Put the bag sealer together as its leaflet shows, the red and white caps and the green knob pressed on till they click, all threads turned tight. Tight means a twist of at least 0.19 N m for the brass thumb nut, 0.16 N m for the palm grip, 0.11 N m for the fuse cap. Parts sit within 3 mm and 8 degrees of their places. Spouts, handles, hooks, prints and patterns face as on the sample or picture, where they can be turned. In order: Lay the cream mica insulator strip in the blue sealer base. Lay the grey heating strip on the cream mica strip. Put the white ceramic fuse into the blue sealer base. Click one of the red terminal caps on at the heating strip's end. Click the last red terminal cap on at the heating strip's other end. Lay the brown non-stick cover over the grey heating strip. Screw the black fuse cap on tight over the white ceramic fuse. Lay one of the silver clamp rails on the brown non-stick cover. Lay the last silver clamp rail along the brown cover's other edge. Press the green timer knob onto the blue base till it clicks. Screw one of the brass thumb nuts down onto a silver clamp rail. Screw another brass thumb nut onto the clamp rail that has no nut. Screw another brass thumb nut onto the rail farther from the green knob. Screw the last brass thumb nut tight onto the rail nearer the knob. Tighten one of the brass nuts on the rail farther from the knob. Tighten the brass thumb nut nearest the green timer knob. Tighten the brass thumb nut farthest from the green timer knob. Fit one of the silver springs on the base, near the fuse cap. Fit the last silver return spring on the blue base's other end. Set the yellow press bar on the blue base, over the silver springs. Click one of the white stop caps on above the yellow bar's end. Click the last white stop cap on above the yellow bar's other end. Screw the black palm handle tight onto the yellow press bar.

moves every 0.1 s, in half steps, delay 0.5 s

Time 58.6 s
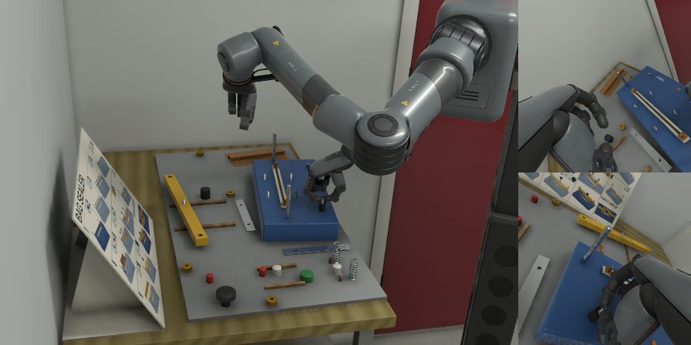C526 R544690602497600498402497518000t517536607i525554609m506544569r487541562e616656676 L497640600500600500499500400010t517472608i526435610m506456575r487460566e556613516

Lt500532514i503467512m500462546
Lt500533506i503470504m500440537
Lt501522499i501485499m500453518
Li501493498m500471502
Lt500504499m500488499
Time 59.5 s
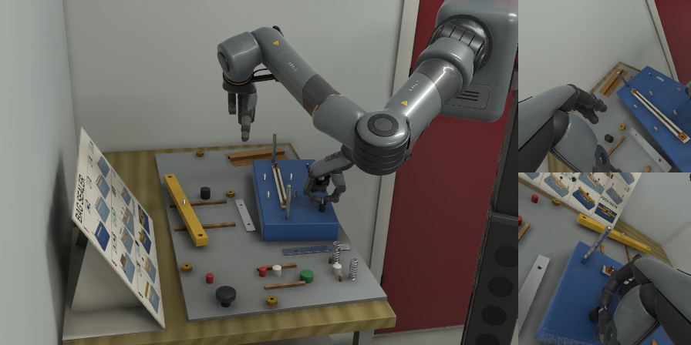C526 R544690602497600498402497518000t518536608i525554609m506544569r487541561e616656676 L497640600500600500499500400095t517510622i529396624m506402625r487460566e556613516

Rt501502499i500498499 Lt500495501i500503501m500501500
Rt500501500i500499500 Lt500487502i499511502m500507500
Rt500499500i500501500 Lt500482501i498516501m500512500
Lm500512500
Rt500498500i500502500 Lt500489500i499510500m500512500
Rt500498500i500502500 Lt500488500i499511500m500512500
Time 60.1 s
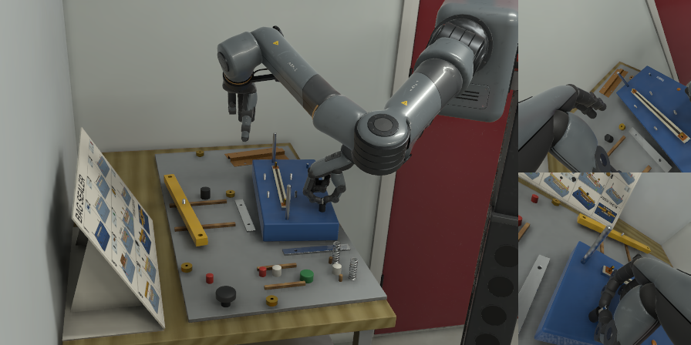C526 R544690602497600498402497518000t518536608i525554609m506544569r487541561e616656676 L497640600500600500499500400096t517512622i529394623m506393625r487460566e556613516

Rt500496500i500504500 Lt500485500i499512500m500512500
Ri500505500m500500501r500500501 Lt500486500i499511500m500512500
Rt500499500m500500503r500499503 Lt500490500i499512500m500512500
Rm500500504r500499504 Lt500493500i499511500m500512500
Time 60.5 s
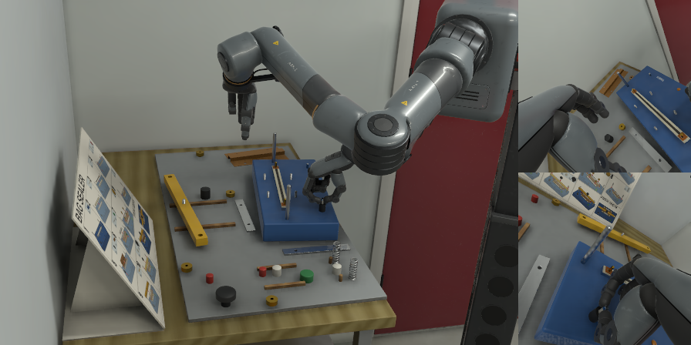C526 R544690602497600498402497518000t517535608i525555609m506544569r487541561e616656676 L497640600500600500499500400071t517495623i528410625m506405625r487460566e556613516

Rm500500504r500500504 Lt500499500i499506500m500511500
Rm500500503r500500503 Lt500498500i500503500m500505500
Lt500500499i500502500m500501500
Ri500500499 Lt500491499i500506499m500503499r500500499
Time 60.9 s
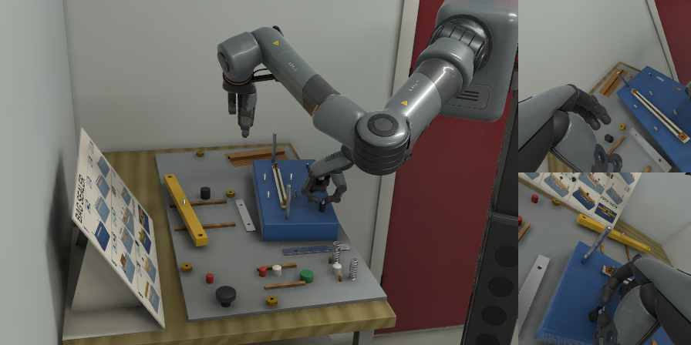C526 R544690602497600498402497518004t517531608i525559609m506544570r487541561e616656676 L497640600500600500499500400042t517480624i526423625m506420625r487460566e556613516

Lt500499500i500501500m500501500r500500501
Lt500496499i500502499m500504499r500500499
Lt500503500i500497500m500500501r500500501
R500488500 L497504492500498500500
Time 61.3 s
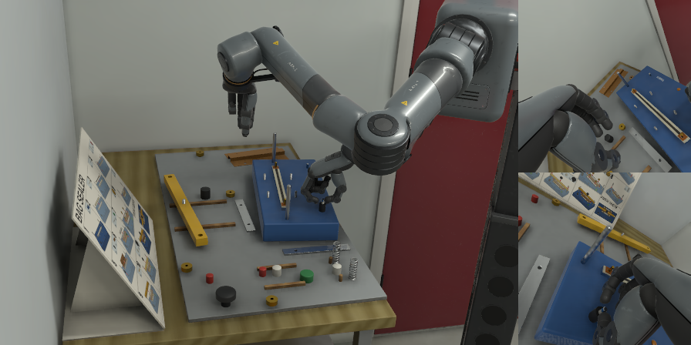C526 R544690602497600498402497518004t517532608i525561610m506544574r487540566e616656676 L497640600500600500499500400028t517475623i525432625m506431625r487460566e556613516

R502472501 L494512480500496500500t500502501m500499500
R500454520500502500500e494496513 L488524459500492500500t500501501
R499442546500504500500e498496530 L482536439500488500500
R498444572500504500500e507498543 L478544428500486500500
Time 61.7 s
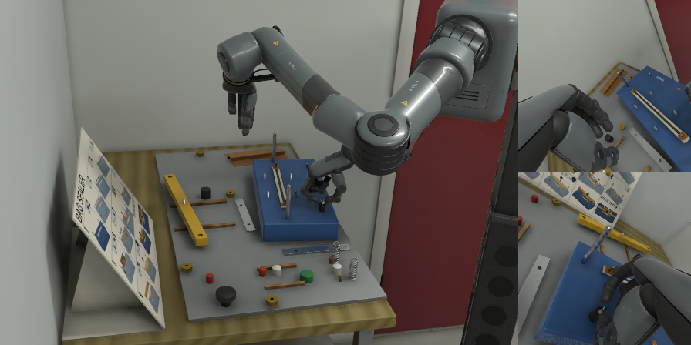C526 R544690602497600498402497518004t517532608i525561609m506544575r487540566e616656676 L497640600500600500499500400021t517472623i525435624m506434624r487460566e556613516

R497454589501504498500e517498554 L477548426499486502500
R497464598503504499500e522496558 L477552424499486502500
R498468600503504499500e526494560 L476556423500486500500
R499472598501506498500e530492560 L477558426498486499500
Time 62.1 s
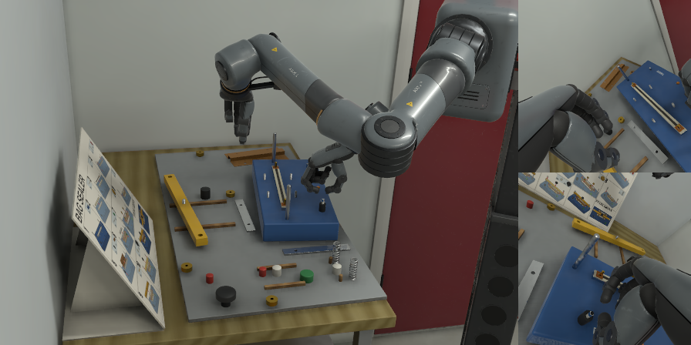C526 R544683605497600498402497519004t517532608i525561609m506544575r487540566e615656677 L495644593500600500503500400025t517474623i525432624m506433624r487460567e559614514

R497476599e533488559 L477558426498484499500
R496478601500504500500e535484558 L478560428499484502500
R498478602501506498500e536482556 L479564431499486502500
R498480602503506499500e536480551 L480568434498486499500
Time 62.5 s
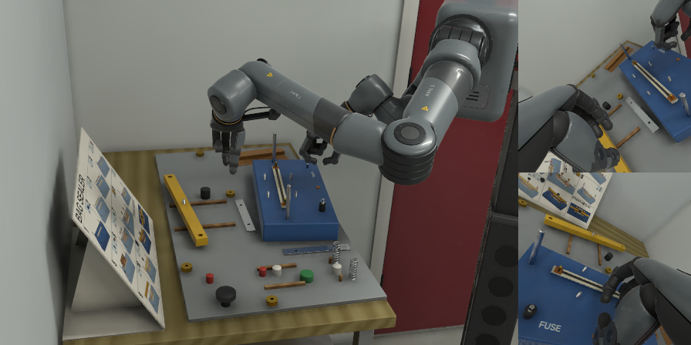C526 R544673625497600498402497522004t517532608i525561609m506544575r487540566e619655689 L489655576499600501514501401025t517474624i525432624m506433624r487460567e567615510

R498482602503504499500e539478550 L480572438498488499500
R498482602501504498500e540474547 L483578446499488502500
R498484602500506500500e542472543 L486582454499488502500
R498486600500506500500 L490574469499492502500
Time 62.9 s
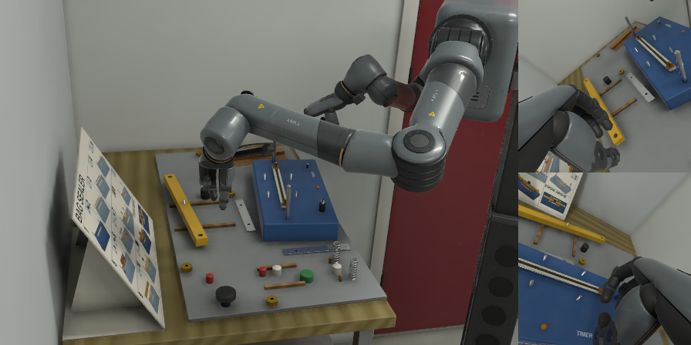C526 R543667650498600498403498526004t517532608i525561609m506544575r487540566e628651705 L483670558499600500527501404025t517474624i525432624m506433624r487460567e572618509

R498486602501504498500 L494556484499496502500
R498486602501504498500 L498534495
R498488602502506501500 L500512500498498499500
R497490604502506501500
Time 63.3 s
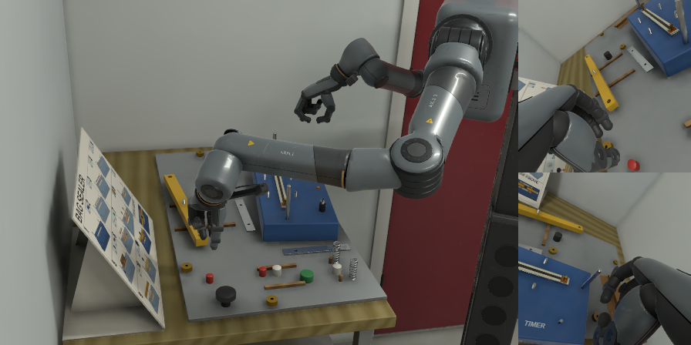C526 R543663670498600499404499529004t517532608i525561609m506544575r487540566e635647713 L480685547500600500535500406025t517474624i525432624m506433624r487460567e572622511

R498492602501504498500
R500496588501504498500
R498498567e517480516
R499500541
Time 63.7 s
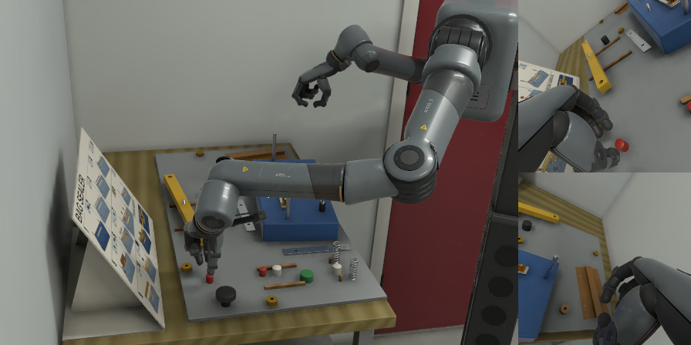C526 R542660692499600499405500532004t517532608i525561609m506544575r487540566e644641721 L479696544499600500538500407025t517474624i525432624m506433624r487460567e571626515

hold
hold
R501500498
hold
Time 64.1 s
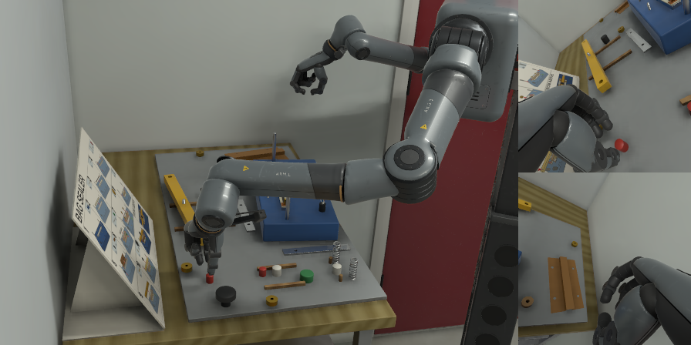C526 R542659713500600499406500535004t517532608i525561609m506544575r487540566e650636725 L479696544500600499538500408025t517474624i525432624m506433624r487460567e571626515

L502502501
L506506501
L508510501
L506516501
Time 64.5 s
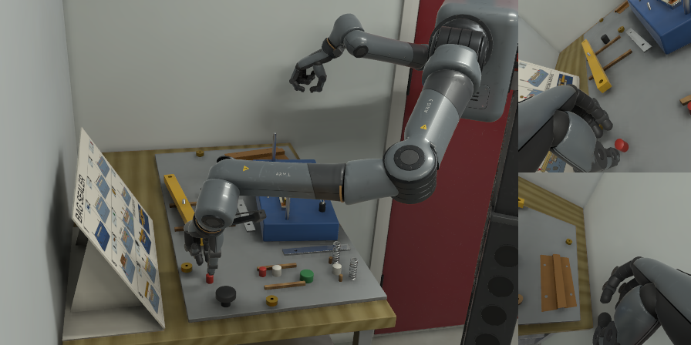C526 R542659717500600499406500535004t517532608i525561609m506544575r487540566e651634727 L479696544500600499538500408025t517474624i525432624m506433624r487460567e571626515

L503522499
L500526500
L499526502
L499518502
L501510498
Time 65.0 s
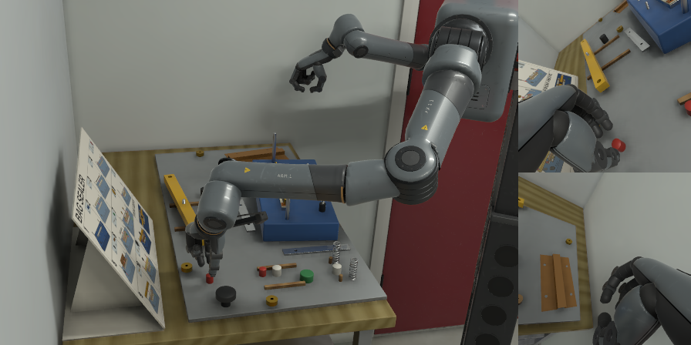C526 R542659717500600499406500535004t517532608i525561609m506544575r487540566e651634727 L480697544499600499538500408025t517474624i525432624m506433624r487460567e572627514

hold
L500502500
hold
hold
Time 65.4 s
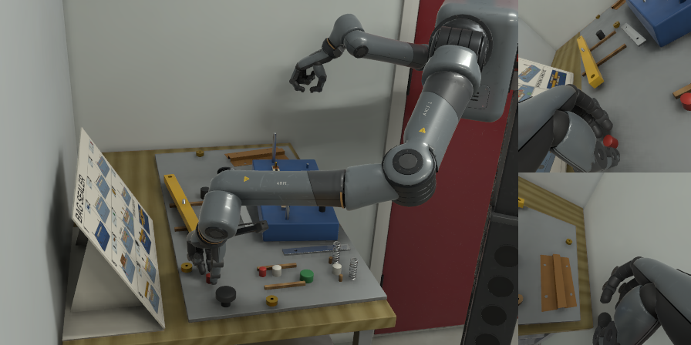C526 R542659717500600499406500535004t517532608i525561609m506544575r487540566e651634727 L480703544500600499538500408025t517474624i525432624m506433624r487460567e571629517

Lt500496500i500503500m500503500
Lt500495500i500504500m500504500
Lt500495500m500504500
Lt500495500i500504500m500504500
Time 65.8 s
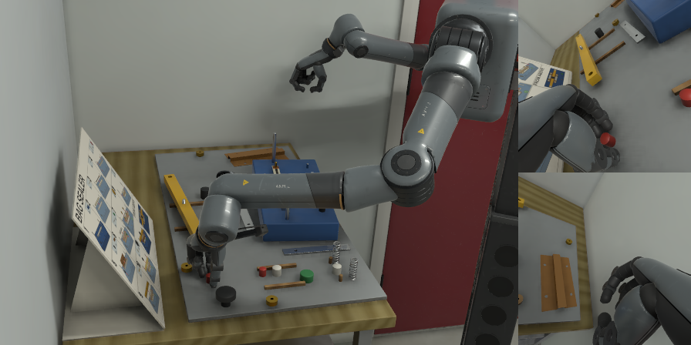C526 R542659717500600499406500535004t517532608i525561609m506544575r487540566e651634727 L480704544500600499538500408025t517474624i525432624m506433624r487460567e571629517

Lt500496500i500504500m500504500
Lt500496500i500504500m500504500
Lt500495500i500504500m500504500
Lt500500499i500499500m500505500
Lt500498499i500501500m500501500
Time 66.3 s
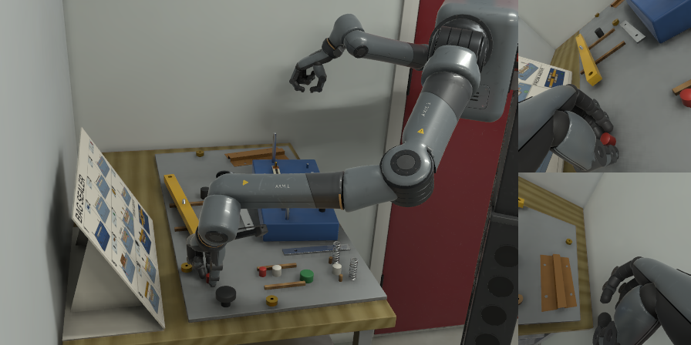C526 R542659717500600499406500535004t517532608i525561609m506544575r487540566e651634727 L480704544500600499538500408016t517469624i525436624m506437624r487460567e571630517

Lt501493498i500503499m500501499r500500499
Lt501489497i500505499m500502498r500500497
Lt501491498i500504499
Lm500504498r500500497
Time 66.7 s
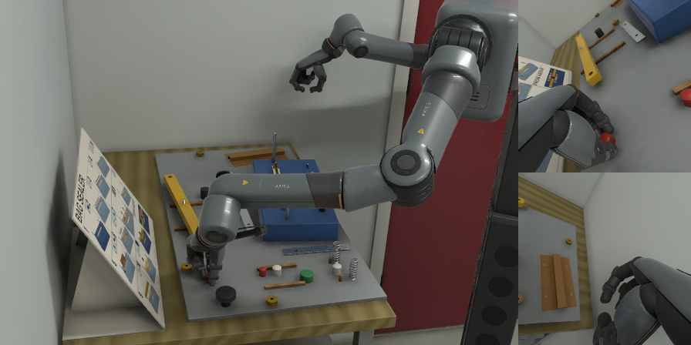C526 R542659717500600499406500535004t517532608i525561609m506544575r487540566e651634727 L480704544500600499538500408010t517466624i525439625m506440625r487460567e571630517

Lr500500497
Lr500500497
Li500505499r500500497
hold
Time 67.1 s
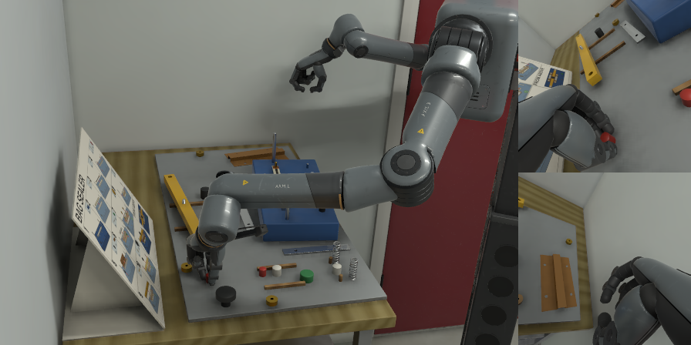C526 R542659717500600499406500535004t517532608i525561609m506544575r487540566e651634727 L480704544500600499538500408008t517465623i525439625m506441624r487459566e571630517

Lt501492497i500505498r500500497
hold
Lr500499498
L500494500r500499498
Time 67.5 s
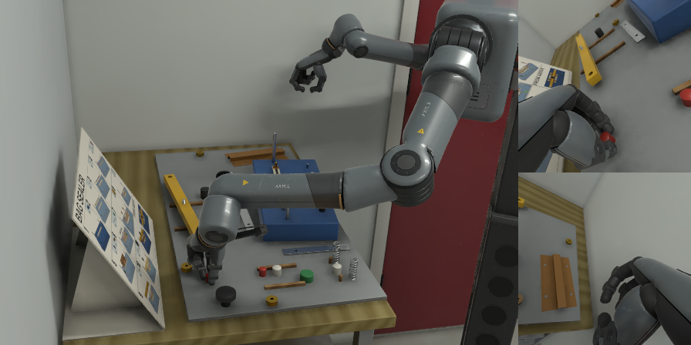C526 R542659717500600499406500535004t517532608i525561609m506544575r487540566e651634727 L480704544500600499538500408008t517464623i525439625m506441624r487459562e571630517

L500480500
L504462502502504501500
L508440510502512501500r500499499
L516424523500522500500
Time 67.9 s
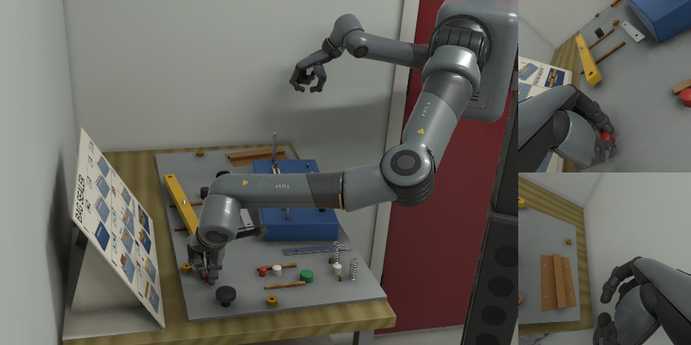C526 R542659717500600499406500535004t517532608i525561609m506544575r487540566e651634727 L480704544500600499538500408007t517464623i525440624m506441624r487459558e571630517

L529426542500536500500t502491498
L542434558500548500500t502490497i500506498m500505498
L546440567500554500500
L547446570500556500500
